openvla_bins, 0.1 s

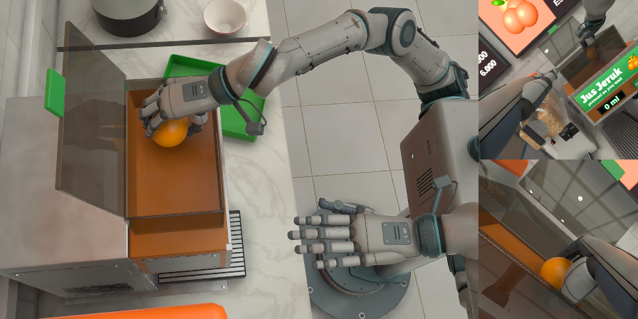R -128 -54 846, -37 40 84, -92 -1 -40, 62, tips 15 9 122, 22 85 123, 4 87 123, -12 83 119, -28 83 106. L 158 131 764, -50 33 80, 86 20 46, 27, tips 56 -103 74, 27 -140 92, 4 -150 97, -17 -141 92, -40 -120 81. Camera 1252, 4 -39 -92

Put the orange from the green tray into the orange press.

128 129 131 128 131 127 127 128 128 128 128 128 128 128 128 128 128 128 128 128 128 128 128 128 128 128 128 128 72 128 128 128 128 128 128 128 128 128 128 128 128 128 128 128
